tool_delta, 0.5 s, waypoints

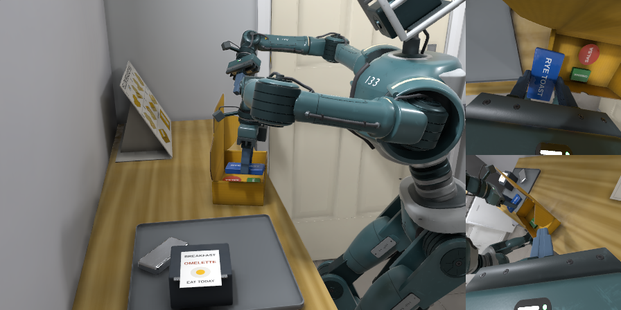R 10 387 1515, -22 64 -74, -75 38 55, 0. L 29 503 1166, -9 99 -4, 17 6 98, 49. Base. Camera 1425, -1 38 93, 100 1 0

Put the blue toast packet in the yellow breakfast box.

R501500500500500500500 L522562551500501499498 B500500500
